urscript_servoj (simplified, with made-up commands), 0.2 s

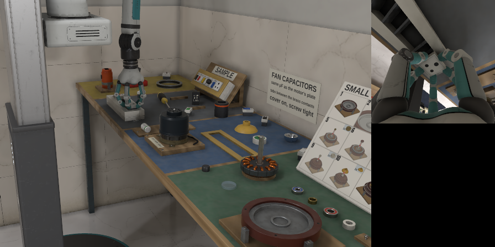R joints -33 51 134 1 -5 124, 313 168 60, 0 0 -100, -1 -100 0, 47, tips 0 -31 147, 28 -9 146, 18 25 146, -18 26 146, -28 -9 146. Torso joints 860. Base. Camera -216 -1415 544, 42 85 -32, 90 -43 2
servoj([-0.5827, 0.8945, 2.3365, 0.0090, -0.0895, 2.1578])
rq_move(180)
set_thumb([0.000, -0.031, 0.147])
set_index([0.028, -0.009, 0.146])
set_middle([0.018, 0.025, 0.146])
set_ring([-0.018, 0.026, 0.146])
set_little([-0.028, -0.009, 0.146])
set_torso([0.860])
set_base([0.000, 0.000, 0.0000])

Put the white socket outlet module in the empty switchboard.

servoj([-0.5853, 0.9024, 2.3330, 0.0102, -0.0946, 2.1593])
rq_move(204)
set_thumb([0.000, -0.019, 0.142])
set_index([0.015, -0.006, 0.141])
set_middle([0.015, 0.014, 0.143])
set_ring([-0.015, 0.016, 0.143])
set_little([-0.016, -0.006, 0.141])
set_base([0.000, 0.000, -0.0001])
